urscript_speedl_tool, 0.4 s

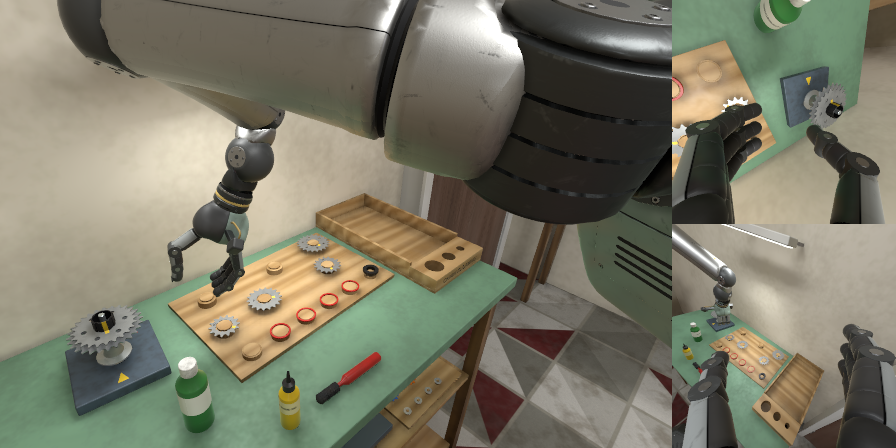R 352 66 749, -92 28 28, 19 -31 93, 126, tips 0 -75 145, 23 74 147, 0 74 147, -23 74 147. L -232 424 560, -42 89 -18, -82 -46 -34, 52, tips 0 36 145, 23 -34 146, 0 -34 147, -23 -34 146. Base. Camera 603, 1 49 87, 100 -2 0

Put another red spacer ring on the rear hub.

speedl(in_tool([0.000, 0.000, 0.000, 0.00, 0.00, 0.00]), a=5) # right
rq_move(0) # right
set_thumb([0.000, 0.000, 0.000]) # right
set_index([0.000, 0.000, 0.000]) # right
set_middle([0.000, 0.000, 0.000]) # right
set_ring([0.000, 0.000, 0.000]) # right
speedl(in_tool([0.026, -0.134, -0.022, 0.34, 0.13, -1.40]), a=5) # left
rq_move(148) # left
set_thumb([0.000, 0.000, 0.000]) # left
set_index([0.000, 0.000, 0.000]) # left
set_middle([0.000, 0.000, 0.000]) # left
set_ring([0.000, 0.000, 0.000]) # left
set_base([0.000, 0.000, 0.000])
